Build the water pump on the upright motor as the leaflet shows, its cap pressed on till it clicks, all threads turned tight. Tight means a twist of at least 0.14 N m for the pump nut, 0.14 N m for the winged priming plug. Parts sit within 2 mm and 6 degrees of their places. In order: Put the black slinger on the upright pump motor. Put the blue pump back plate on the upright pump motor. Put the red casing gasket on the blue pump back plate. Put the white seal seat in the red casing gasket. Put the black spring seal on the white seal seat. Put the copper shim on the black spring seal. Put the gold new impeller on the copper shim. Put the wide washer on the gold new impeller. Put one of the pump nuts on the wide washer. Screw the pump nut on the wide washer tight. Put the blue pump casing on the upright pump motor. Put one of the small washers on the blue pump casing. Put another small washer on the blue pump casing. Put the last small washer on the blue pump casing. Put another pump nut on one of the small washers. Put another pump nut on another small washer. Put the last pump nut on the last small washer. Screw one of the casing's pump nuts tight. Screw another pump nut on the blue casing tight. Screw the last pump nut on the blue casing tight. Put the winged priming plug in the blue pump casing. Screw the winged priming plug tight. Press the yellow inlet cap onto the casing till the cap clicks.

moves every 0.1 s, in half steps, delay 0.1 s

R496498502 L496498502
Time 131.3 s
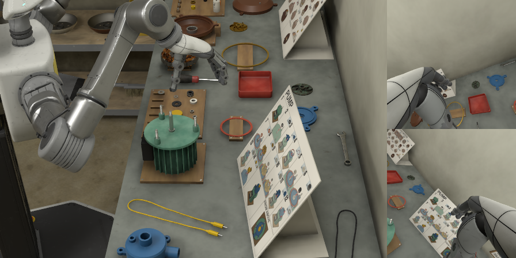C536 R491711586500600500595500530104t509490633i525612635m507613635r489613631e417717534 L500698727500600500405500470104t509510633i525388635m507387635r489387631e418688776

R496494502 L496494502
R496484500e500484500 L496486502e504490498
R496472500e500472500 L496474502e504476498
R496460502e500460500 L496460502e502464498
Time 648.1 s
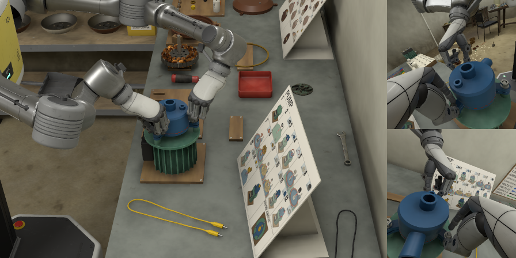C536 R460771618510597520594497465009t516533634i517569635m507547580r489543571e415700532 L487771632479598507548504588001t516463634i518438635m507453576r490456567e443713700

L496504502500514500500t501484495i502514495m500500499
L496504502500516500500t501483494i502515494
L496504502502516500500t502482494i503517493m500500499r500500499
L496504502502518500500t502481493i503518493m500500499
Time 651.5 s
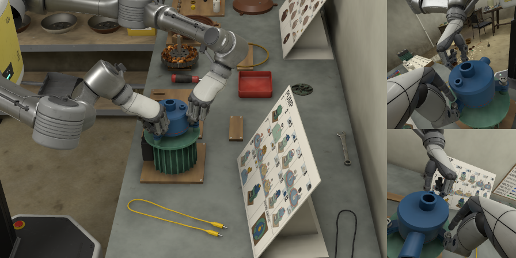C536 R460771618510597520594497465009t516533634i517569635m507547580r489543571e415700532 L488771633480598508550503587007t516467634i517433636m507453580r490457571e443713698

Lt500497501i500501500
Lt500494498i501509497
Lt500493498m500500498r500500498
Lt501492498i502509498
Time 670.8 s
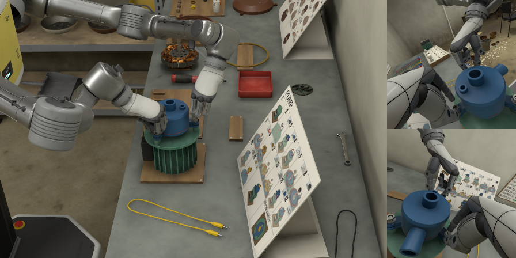C536 R459771618510598520596496471000t517539634i518561635m507548571r489545563e414700531 L488768632478598503525503597009t516468634i517432635m506453580r489456571e440730707

R496504502500516500500t505533485i506470485m500500499
R496504502500514502500t505534484i506469484r500501499
Rt505535483i506468483
Rt503522492i503480492
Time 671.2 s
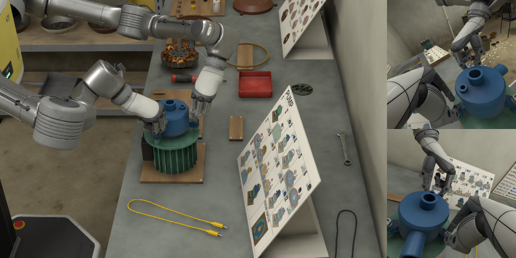C536 R459771618511597519593497462000t517539634i518561635m507548570r489546562e416701533 L488768632478598503525503597009t516468634i517432635m506453580r489456571e440730707

Rt500504499i500496499r500499500
Rt500499500i500501500
hold
Rt500499500
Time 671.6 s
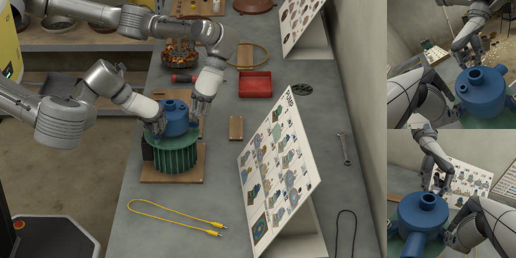C536 R459771618511597519592497462003t516537634i517564636m507548570r489545562e416701533 L488768632478598503525503597009t516468634i517432635m506453580r489456571e440730707

Ri500500499
Rt499496500i499503500
Rt499495500i499505500m500498503r500499504
R498502502t499495500i498506500m500498505r500499506
Rt500498500i499505500m500498505r500499506
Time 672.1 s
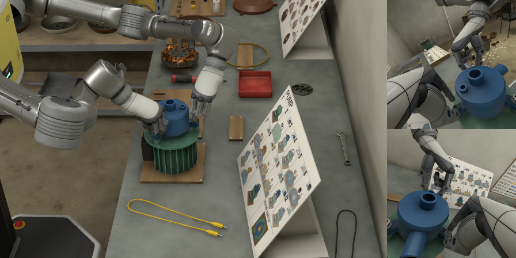C536 R459772618511598519592497462009t515532634i517569635m507546573r489544565e416701533 L488768632478598503525503597009t516468634i517432635m506453580r489456571e440730707

Ri499502500m499501506r500499505
R498494502500498498500t500501500i500499500
R498492502500496500500i500498500m499501504r500500502
R498494502r500500501
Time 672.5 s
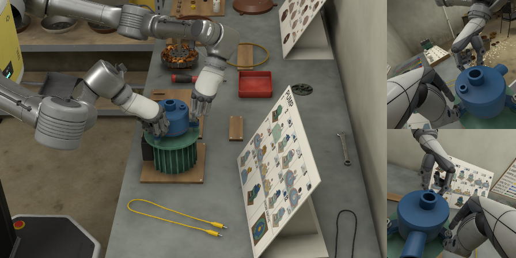C536 R459771618511597519593497463011t515532634i516570635m507547578r489543570e416701533 L488768632478598503525503597009t516468634i517432635m506453580r489456571e440730707

hold
Ri500499500
hold
R498498502498494498500m500500501 L496500504500484498500
R498498502498482498500e490494490 L498506508500444498500
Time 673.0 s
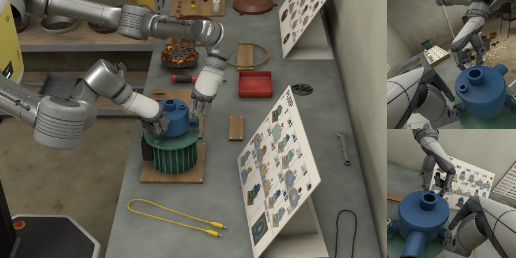C536 R459771618511598519594497465010t516532634i516569635m507547580r489543571e415701533 L488769632479598502521503598009t516468634i517432635m506453580r489456571e440731709

R498500502500470498500 L498510512500408500500
R500498504500464498500 L496512514498394500500e457582593
R498498502500470500500 L492510508496408498500
R498498500500484500500 L494502502494448498500
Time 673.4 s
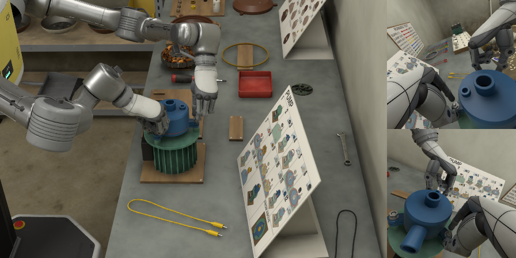C536 R459771618507598520599496484010t516532634i516569635m507547580r489543571e411699528 L488771633481598490462502592009t516468634i517432635m506453580r489456571e432746727

Rt500503500i500498500 Lt501497500i500501500
R500500500t501505500i501496500 L500500500500498500500t501495500i500503500
Rt501505500i501495500 L498500502
Rt501505500i500495500 Lt500501500i500503500
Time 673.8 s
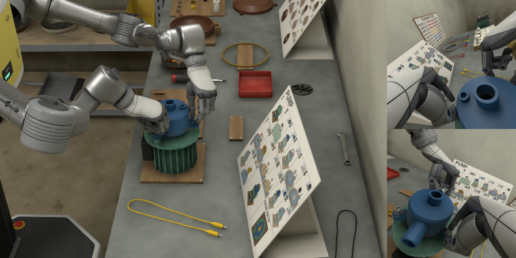C536 R460771618506598521599496488006t516535634i517567635m507547580r489543571e410699527 L488771633483598486449504586006t516465635i517434635m506453580r489456571e431747728

Rt500499500i500495500 Lt500501500i500504501
Rt501508498i501493498m500500499 Lt500495499i500503499
Rt501508497m500500498r500500499 Lt501491498i501506498m500500499r500500498
R498502502t501510498i501493498m500500497r500501498 L498502502t501489498i501507497m500500498
